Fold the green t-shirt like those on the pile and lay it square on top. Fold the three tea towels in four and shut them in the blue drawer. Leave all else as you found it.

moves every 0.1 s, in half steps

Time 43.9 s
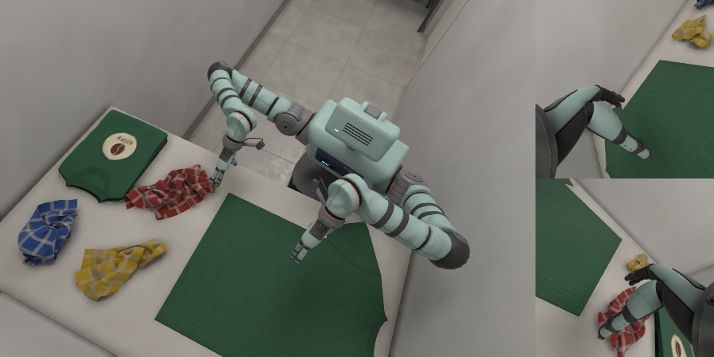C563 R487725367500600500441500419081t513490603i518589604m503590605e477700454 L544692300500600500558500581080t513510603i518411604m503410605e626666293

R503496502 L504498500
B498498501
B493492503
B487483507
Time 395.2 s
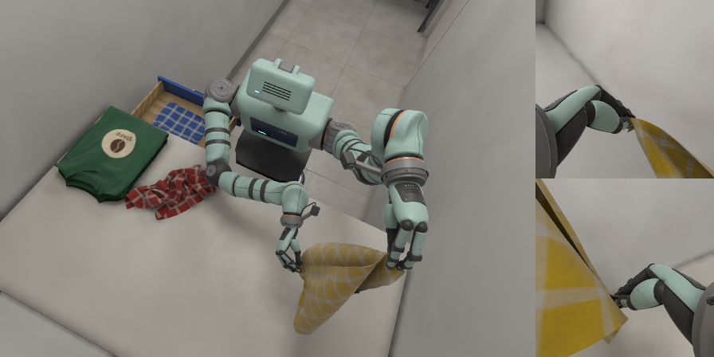C563 R541705286550536421417493444000t512535605i518540605m503540605e481723366 L555602271494564423505577563000t512464604i518461604m503462605e583657342

hold
hold
hold
hold
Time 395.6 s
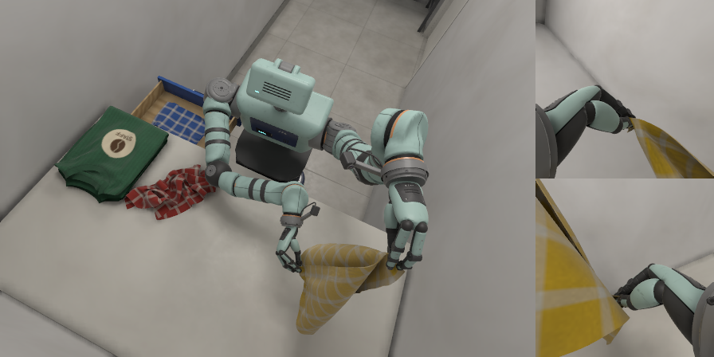C563 R541705286550536421417493444000t512535605i518540605m503540605e481723366 L555602271494564423505577563000t512464604i518461604m503462605e583657342

hold
hold
hold
hold
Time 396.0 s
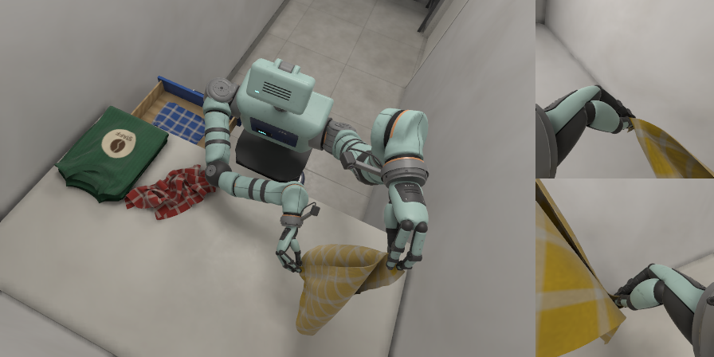C563 R541705286550536421417493444000t512535605i518540605m503540605e481723366 L555602271494564423505577563000t512464604i518461604m503462605e583657342

hold
R479494513500502507500 L501498503500502500500
R457492522501502514500 L506502501502504501500
R440488528502500520500e449508501 L509508501503506499500
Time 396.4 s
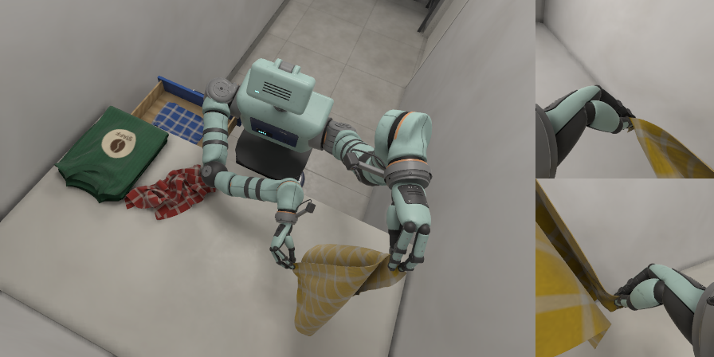C563 R535705289547540421418488445000t512535605i518540605m503540605e477725367 L556602270492564424506577564000t512464604i518461604m503462605e583657342

R430484533502500524500e441504503 L512512500501508498500
R426482536503502527500e441504505 L514518499501510498500
R426480536502502529500t506538476e443502506 L516524500503510499500
R427478534504502530500e443498506 L518530501502508501500
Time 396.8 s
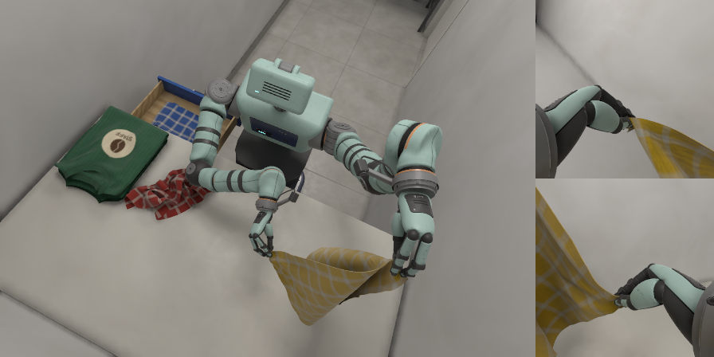C563 R519702296537550422421472445000t512535605i518539605m503540605e464726368 L559608269488565425512576564000t511464604i518461604m503462605e589662338

R425474533505502531500e444490509 L517534498502508501500m502513492
R425470530505502531500e445486512 L518544497503508499500t507465478
R426468531505502531500e446482513 L519552499503510499500
R430466529505502531500e448478514 L519558499503510499500
